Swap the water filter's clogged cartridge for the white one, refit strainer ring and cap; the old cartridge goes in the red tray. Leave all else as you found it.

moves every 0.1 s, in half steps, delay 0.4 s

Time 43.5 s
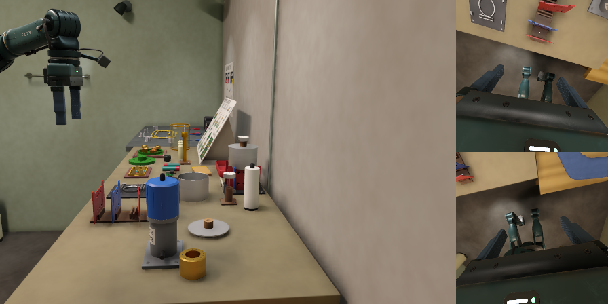C512 R388506373500600501514501401110e342472317 L404526455500600500513500401110e340485492

hold
B504501500
B513503498
B526505496
B539508495
B550510494
B558512493
B563513492
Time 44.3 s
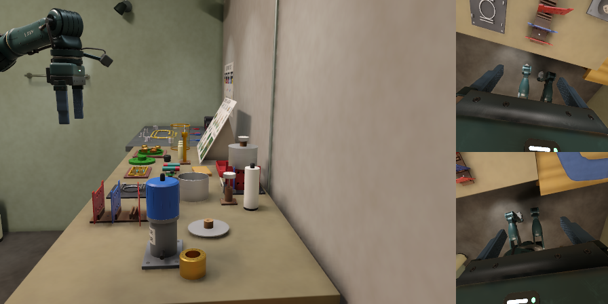C512 R391506374500600501513501401110e344472318 L407526455500600500513500401110e342485492

B564513492
B562512492
B557512493
B549510494
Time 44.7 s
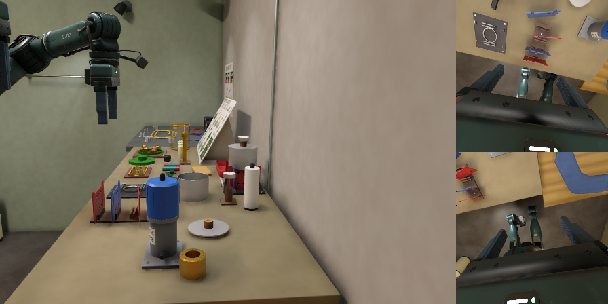C512 R408506378500600501512501401110e361472323 L426526460500600500511500401110e362485498

B539508495
B528506496
B515503498
hold
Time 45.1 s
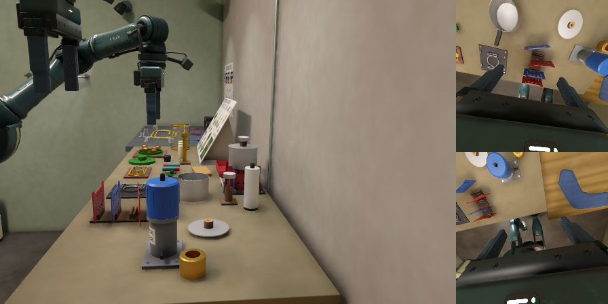C512 R436506385500600501509501400110e384472330 L455527466500600500509500400110e390485505

hold
hold
hold
hold
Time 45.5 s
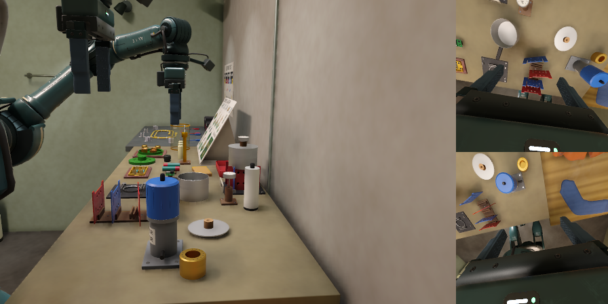C512 R446506387500600501508501400110e396472334 L466527468500600500508500400110e403485508

hold
R500500500500504500472
R502502502500522500500e508504498
R502504502498544500500
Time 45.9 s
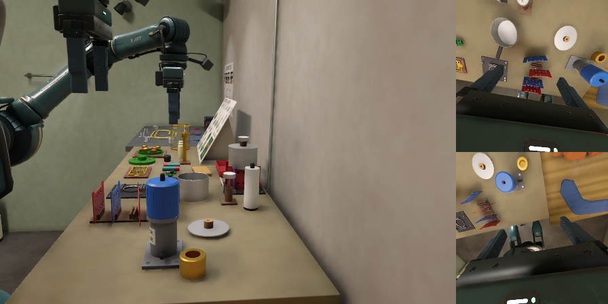C512 R445506387500600501508501400110e396472333 L465526468500600500508500400110e403485508

R505508503498574500500e509504502
R506510507500596498500e511506502
R510516510500606498500e509504504
R513520512500608500500e510502508
R515524515500610500500e514504509
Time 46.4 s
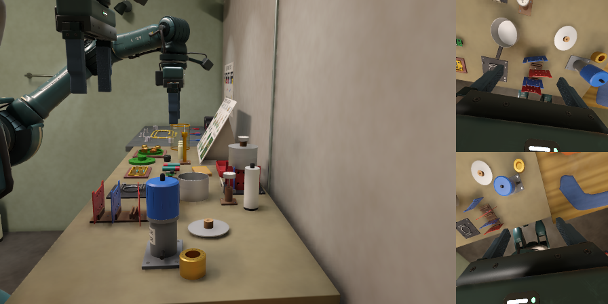C512 R445506387500600500493500400089e397473334 L465526468500600500508500400110e403485508

R518526517500610498500e513502512
R520528518500608498500e517504513
R520530518502608500500e515504515
R523532520502608500500e517506515
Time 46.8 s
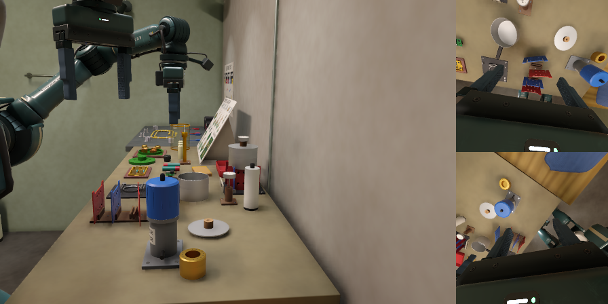C512 R447509389500600500428500430082e399473335 L465526468500600500508500400110e403485508

R523532520500610498500e521508514
R523532520500610498500e520506516
R523532520500608498500e518506517
R521532520500608500500e520508516
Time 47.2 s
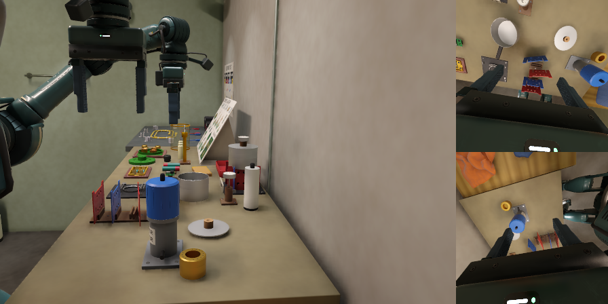C512 R451514392500600500400500492082e402474337 L465526468500600500508500400110e403485508

R521532520500608500500e518506519
R522532518500610498500e518508519
R523532520500610498500e517508521
R523532520500608500500e518510519
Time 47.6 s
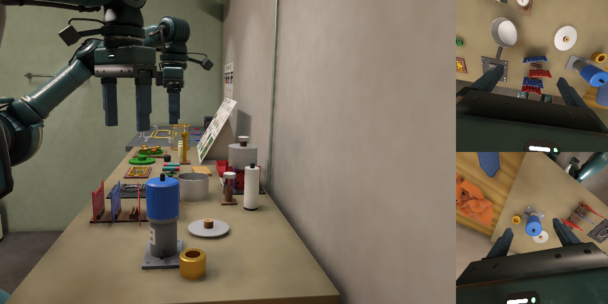C512 R456522397500600500431500572082e406475341 L465526468500600500508500400110e403485508

R521532520500608500500e524516515
R520530518500608498500e520514516
R518528517500610498500e516510517
R517524515500610498500e515510515
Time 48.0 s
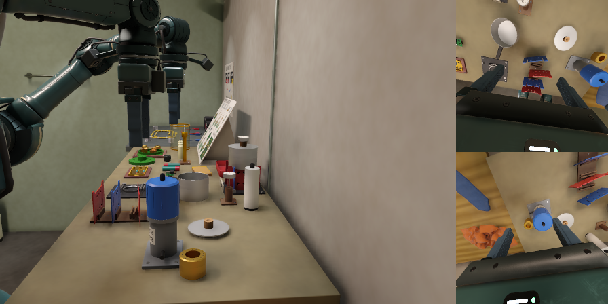C512 R461529401500600500502500600082e410477345 L465527468500600500508500400110e403485508

R515522513500608500500e511508514
R511518512500608500500e510508510
R508512509500606498500e504502511
R507508505500586498500e496496511
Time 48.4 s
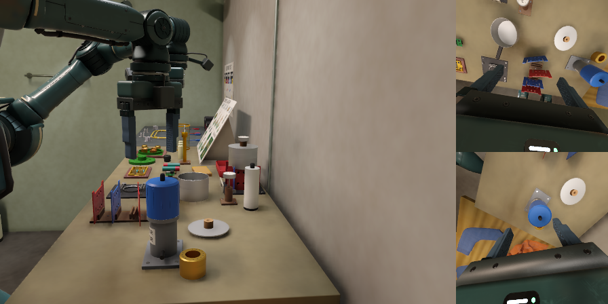C512 R465535405500600500572500569082e414480349 L465526468500600500508500400110e403485508

R505504503500562500500
R500502502500534500500
R500502500
R500500500500502500500
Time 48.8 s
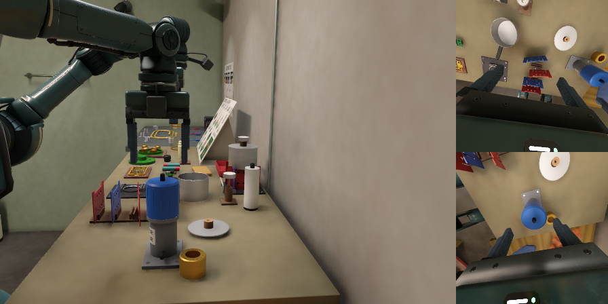C512 R467539407500600500600500499082e416481352 L465526468500600500508500400110e403485508

hold
R500500500
hold
hold
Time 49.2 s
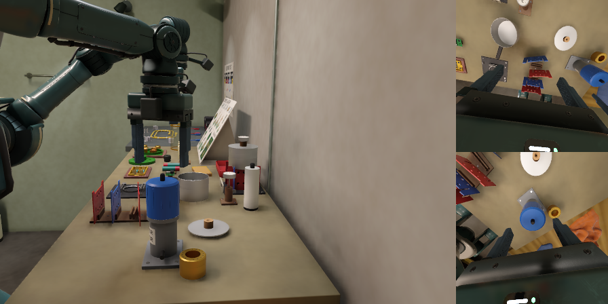C512 R468540408500600500595500470082e415480354 L465526468500600500508500400110e403485508

R502512500500504500500
R502528500500508500500
R502550500500514500500
R502566500500518500500
R502570500500520500500
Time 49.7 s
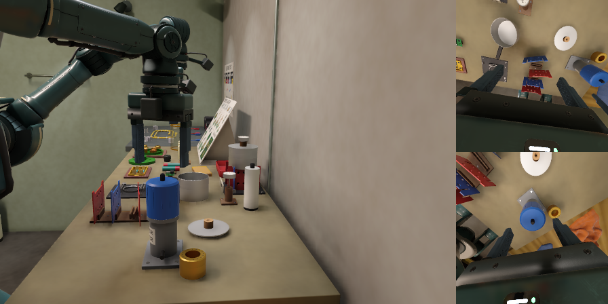C512 R468540408500600500595500470082e416480354 L465526468500600500508500400110e403485508

R500562500500520500500
R500546500502516500500
R500528500502510500500
R500512500500506500500
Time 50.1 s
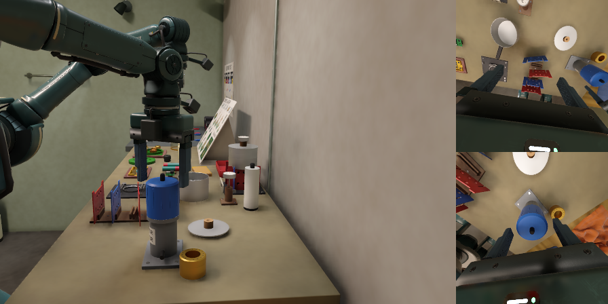C512 R468551408500600500591500460082e417482354 L465526468500600500508500400110e403485508

hold
hold
R500498500500500500460
R500500500500500500460
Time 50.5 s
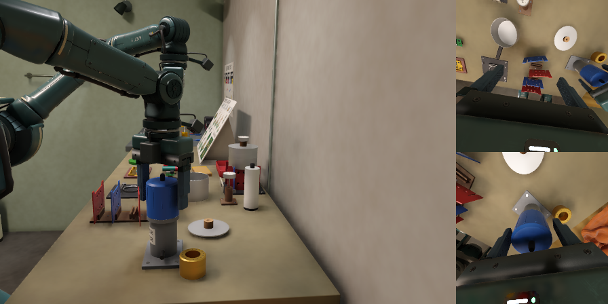C512 R468560407500600500587500450082e419484354 L465526468500600500508500400110e403485508

R500500500500500500460
R500500500500500500460
R500500500500500500460
R500500498500500500490
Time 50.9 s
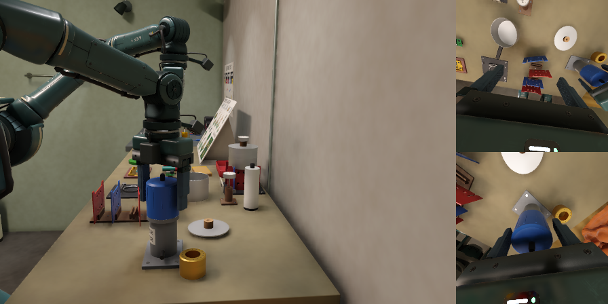C512 R468560408500600500586500450077e419484354 L465526468500600500508500400110e403485508

R500500498500500500490
R500500500500500500490
hold
hold
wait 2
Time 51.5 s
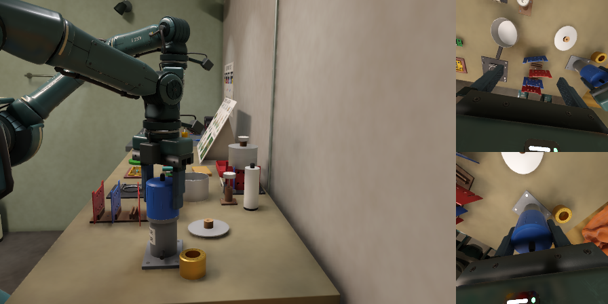C512 R468560408500600500586500450061e419484354 L465526468500600500508500400110e403485508

R500500500500484500500
R500500500500464500500
R500498500500430500500
R500498500500402500500
R500498500500388500500
R500498500500388500500
R500498500500388502500e513520485
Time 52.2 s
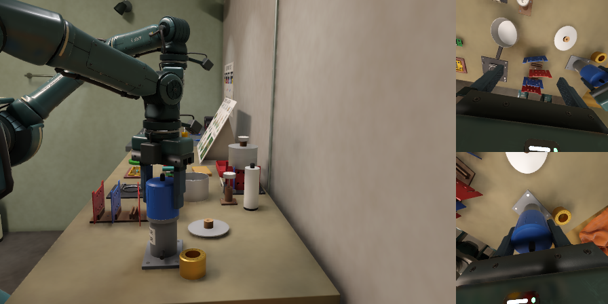C512 R468560408500600500591500459061e420485353 L465526468500600500508500400110e403485508

R500498500500388502500
R500498500500388502500
R500498500500388502500
R500498500500388502500
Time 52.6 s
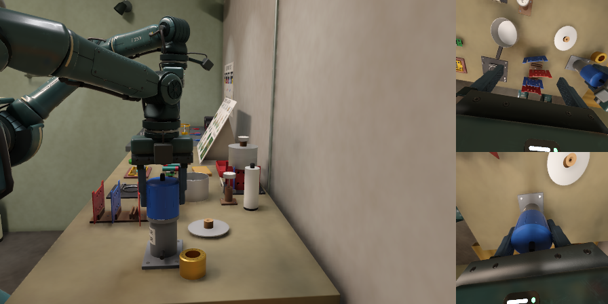C512 R468560408500600500595500532061e423490349 L465526468500600500508500400110e403485508

R500498500500390502500
R502498502498390502500e509518496
R500498502498388502500
R500498502498388502500
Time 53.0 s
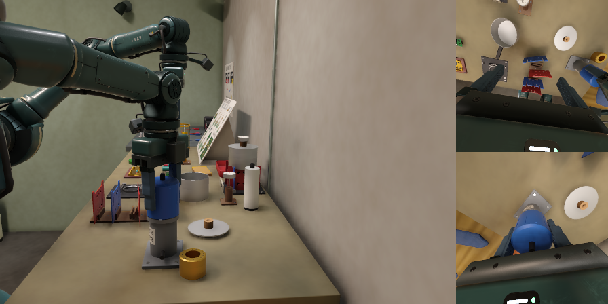C512 R468560407501600500551500586061e426494346 L465526468500600500508500400110e403485508

R500498502498388502500
R500498502498388502500
R500498502498388500500e506514501
R500498502498388500500
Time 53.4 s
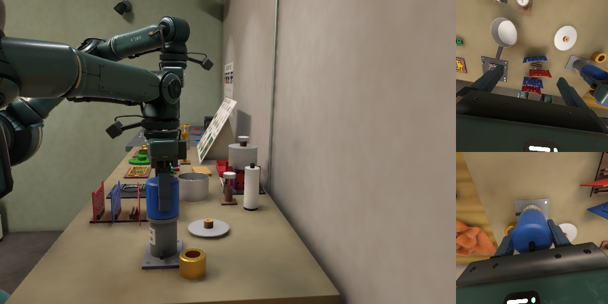C512 R468560407501600501465500594061e428499344 L465526467500600500508500400110e403485508

R500498502498388500500
R500498502498388500500
R500498502498388500500e507512505
R500498502498388500500
